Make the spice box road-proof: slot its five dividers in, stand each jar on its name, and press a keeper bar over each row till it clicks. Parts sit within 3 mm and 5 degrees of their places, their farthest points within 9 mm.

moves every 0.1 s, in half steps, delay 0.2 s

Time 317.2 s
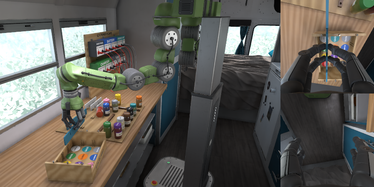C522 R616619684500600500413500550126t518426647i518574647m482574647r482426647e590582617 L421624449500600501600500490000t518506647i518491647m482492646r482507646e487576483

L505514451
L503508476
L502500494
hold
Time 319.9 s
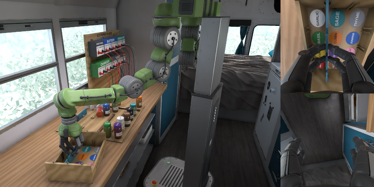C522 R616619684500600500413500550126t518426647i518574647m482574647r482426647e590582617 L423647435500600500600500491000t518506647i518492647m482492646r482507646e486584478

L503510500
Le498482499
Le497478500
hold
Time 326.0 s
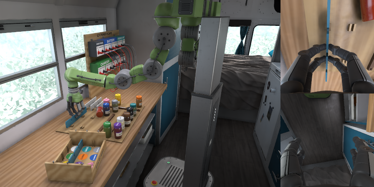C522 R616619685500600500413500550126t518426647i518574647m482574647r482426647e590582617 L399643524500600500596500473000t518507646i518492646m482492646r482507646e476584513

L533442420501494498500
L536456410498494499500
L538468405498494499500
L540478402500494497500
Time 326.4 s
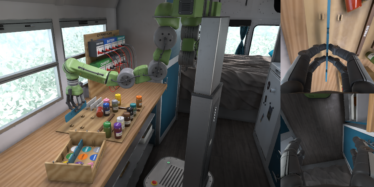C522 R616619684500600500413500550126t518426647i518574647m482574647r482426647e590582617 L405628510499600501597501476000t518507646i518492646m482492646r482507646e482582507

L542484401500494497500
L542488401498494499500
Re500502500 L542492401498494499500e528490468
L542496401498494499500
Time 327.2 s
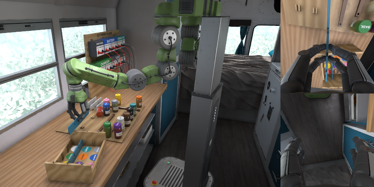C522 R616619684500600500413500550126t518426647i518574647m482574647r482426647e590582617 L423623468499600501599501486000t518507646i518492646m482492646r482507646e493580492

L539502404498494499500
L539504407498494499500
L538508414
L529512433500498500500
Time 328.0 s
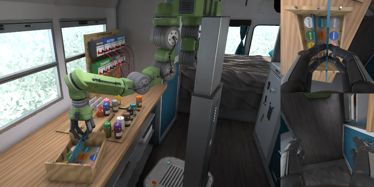C522 R616619684500600500413500550126t518426647i518574647m482574647r482426647e590582617 L437627434500600501600500492000t518507646i518492646m482492646r482507646e496580480

hold
hold
hold
hold
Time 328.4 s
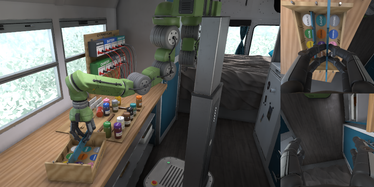C522 R616619684500600500413500550126t518426647i518574647m482574647r482426647e590582617 L437627434500600500600500492000t518507646i518492646m482492646r482507646e496580480

L502500501
hold
L502498501
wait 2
L501506498
L500512497498498499500
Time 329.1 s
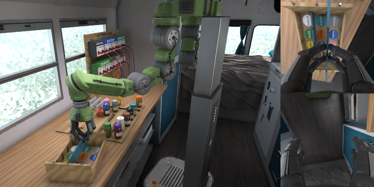C522 R616619684500600500413500550126t518426647i518574647m482574647r482426647e590582617 L437627434500600500600500492000t518507646i518492646m482492646r482507646e496581481

L500516497
L501522498
Re500502500 L503532500e503508503
L503542500
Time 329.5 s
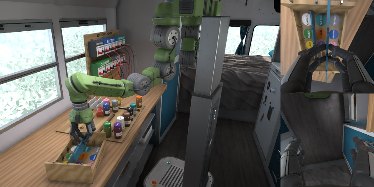C522 R616619684500600500413500550126t518426647i518574647m482574647r482426647e590582617 L437630433500600499600500493000t518507646i518492646m482492646r482507646e496582481

L502544501
L500542500
L500536500
L503532500
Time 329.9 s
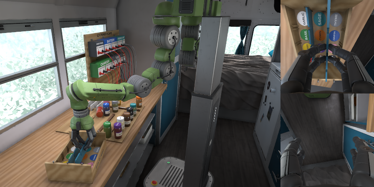C522 R616619684500600500413500550126t518426647i518574647m482574647r482426647e590582617 L437639434500600500600499493000t518507646i518492646m482492646r482507646e496586481

L503530500
L501530498
L500526500
L503520500
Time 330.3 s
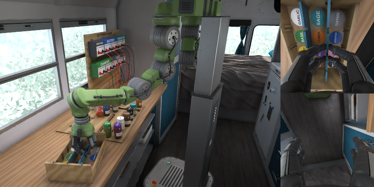C522 R616619684500600500413500550126t518426647i518574647m482574647r482426647e590582617 L437646434500600500600500493000t518507646i518492646m482492646r482507646e497588481

L503510500
hold
hold
Lt500492496i500513494m500513494r500487494
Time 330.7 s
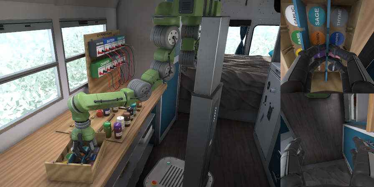C522 R616619684500600500413500550126t518426647i518574647m482574647r482426647e590582617 L437650433500600499600500493000t518507646i518492646m482492646r482507646e497589482

Lt500501500i500501500m500501500r500499500
Li500499500m500499500r500501500
Lt500501500i500499500m500499500r500501500
Lt500501500i500498500m500498500r500501500
Lt500502500i500498500m500498500r500502500
L500500500t500506500i500494500m500494500r500507500
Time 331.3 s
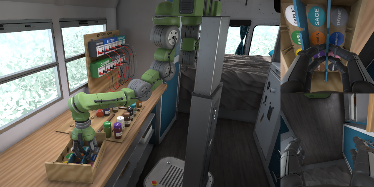C522 R616619684500600500413500550126t518426647i518574647m482574647r482426647e590582617 L437650434500600499600500493003t518510646i518490647m482490647r482509647e497589482

hold
Lm500496500r500505500
hold
L502480501
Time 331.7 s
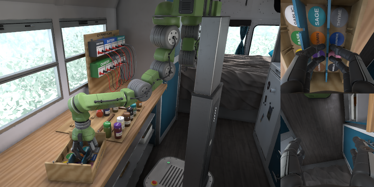C522 R616619684500600500413500550126t518426647i518574647m482574647r482426647e590582617 L437650434500600499600500493014t518515646i518485647m482485647r482515647e497589482

L500450506
L499430523502508501500
L498428548501522498500
L499440562501534498500
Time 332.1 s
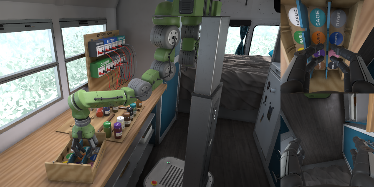C522 R616619684500600500413500550126t518426647i518574647m482574647r482426647e590582617 L437643435500600499600500493016t518516646i518484647m482484647r482516647e497587483

L497458564501538498500
L497472561501538498500
L498480557500538500500
L497484556500538500500
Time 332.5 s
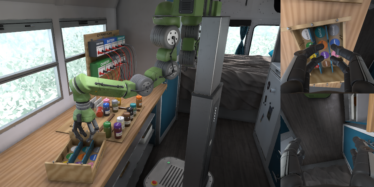C522 R616619684500600500413500550126t518426647i518574647m482574647r482426647e590582617 L436631448500600500595500468016t518516646i518484647m482484647r482516647e500584489

L497486556501538498500
L498488557503538500500
L498490557503540500500
L498492557501538498500
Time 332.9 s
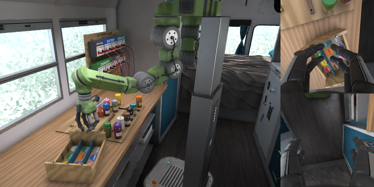C522 R616619684500600500413500550126t518426647i518574647m482574647r482426647e590582617 L435628460500600499582499443016t518516646i518484647m482484647r482516647e503582494

L498494557500538500500
L498494557500538500500
L498494557503538500500
L498496557503538500500
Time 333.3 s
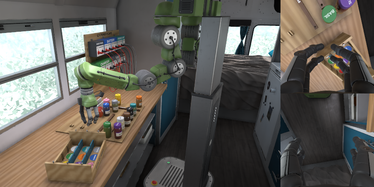C522 R616619684500600500413500550126t518426647i518574647m482574647r482426647e590582617 L434626473500600499561499421016t518516646i518484647m482484647r482516647e505581499

L498498557500538500500
L497496556500538500500
L498498557501538498500
L498498557503538500500
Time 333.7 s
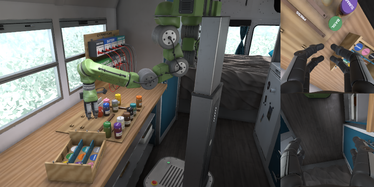C522 R616619684500600500413500550126t518426647i518574647m482574647r482426647e590582617 L434626486500600499536499407016t518516646i518484647m482484647r482516647e507581502

L498498557502536501500
L498500557502536501500
L498500557500538500500
L498500557501538498500e497508513
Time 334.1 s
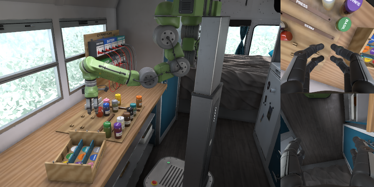C522 R616619684500600500413500550126t518426647i518574647m482574647r482426647e590582617 L433625499500600500509500400016t518516646i518484647m482484647r482516647e508580505

L498498557503538500500e495508512
L498498557502538501500e497502513
L499500555500538500500e497496513
L499500555500538500500e494496513
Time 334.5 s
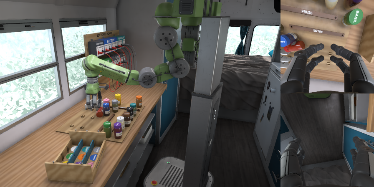C522 R616619685500600500413500550126t518426647i518574647m482574647r482426647e590582617 L433625512500600500479500402016t518516646i518484647m482484647r482516647e507581508

L498498557502538501500e494496513
L498500557503538500500e492496515
L498500557501538498500e490494515
L499500555500538500500e491496516
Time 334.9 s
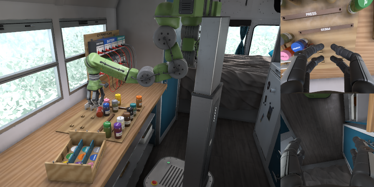C522 R616619685500600500413500550126t518426647i518574647m482574647r482426647e590582617 L432625524500600500452500412016t518516646i518484647m482484647r482516647e505580511

Re500502500 L499500555502538501500e491494516
L499502555503538500500
L498500557502538501500
L498502557502538501500
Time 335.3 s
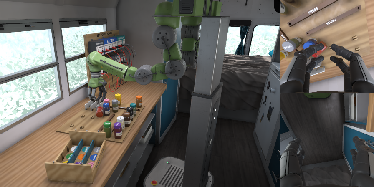C522 R616619685500600500413500550126t518426647i518574647m482574647r482426647e590582617 L432626537500600500429500430016t518516646i518484647m482484647r482516647e503578515

L499504555500538500500
L499504555502538501500
L499504555503536500500
L499506555503536500500
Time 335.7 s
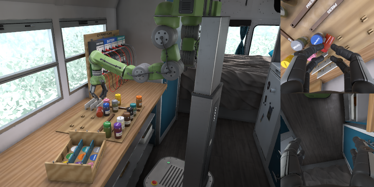C522 R616619685500600500413500550126t518426647i518574647m482574647r482426647e590582617 L431627550500600499411500453016t518516646i518484647m482484647r482516647e500577520

L499508555502538501500
L499510555500538500500
L498510554500538500500
L499512555502538501500
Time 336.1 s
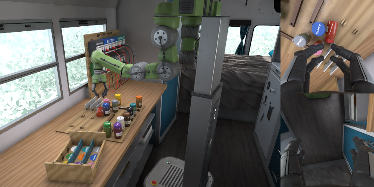C522 R616619685500600500413500550126t518426647i518574647m482574647r482426647e590582617 L431628563500600500402500481016t518516646i518484647m482484647r482516647e496576525

L499518555502538501500
L500528558502536501500
L499540562503536500500
L501548551503528500500
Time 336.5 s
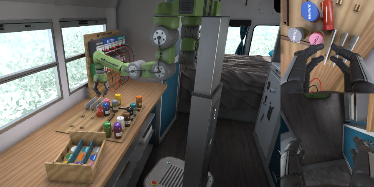C522 R616619685500600500413500550126t518426647i518574647m482574647r482426647e590582617 L430632576500600499400500509016t518516646i518484647m482484647r482516647e492576532

L501548530502516501500
L501536511
L500516500
hold
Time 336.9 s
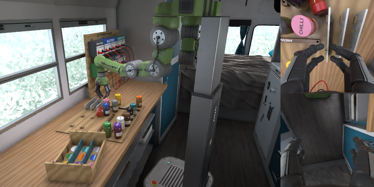C522 R616619685500600499413500550126t518426647i518574647m482574647r482426647e590582617 L430642585501600499404501527016t518516646i518484647m482484647r482516647e490578537

hold
hold
hold
hold
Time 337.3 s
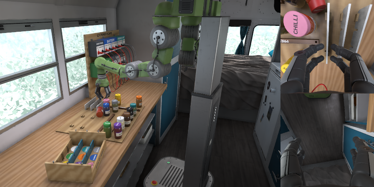C522 R616619685500600500413500550126t518426647i518574647m482574647r482426647e590582617 L430643586500600500404500527016t518516646i518484647m482484647r482516647e490578537

L500500494
hold
hold
hold
L501512498t500496501i500505500m500505500r500494500
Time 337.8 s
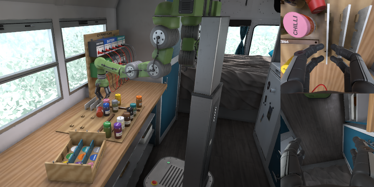C522 R616619685500600500413500550126t518426647i518574647m482574647r482426647e590582617 L430644585500600500404500526016t518516646i518484647m482484647r482516647e490578537

L502524501502502501500
L503526500t500496500i500505500m500505500r500494500
L501520498t500494500i500505500m500505500r500494500
L500512497t500494500i500505500m500505500r500494500
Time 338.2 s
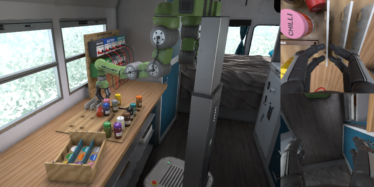C522 R616619685500600500413500550126t518426647i518574647m482574647r482426647e590582617 L430648586500600500404500527008t518512647i518488647m482488647r482511647e490580537

L500504497t500495500i500505500m500505500r500494500
Lt500497498i500506497m500506497r500494497
Lt500490495i500516492m500516492r500485492
Lt500484491i500524486m500524486r500476486
